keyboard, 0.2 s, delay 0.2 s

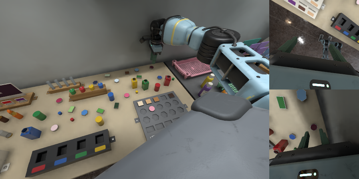R 125 412 609, -2 100 0, -16 -1 99, 35. L -422 282 -99, 0 100 0, 85 0 53, 110. Base. Head -32 50. Camera 1260, 0 77 64, 100 0 0

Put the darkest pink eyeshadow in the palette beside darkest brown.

R> f1
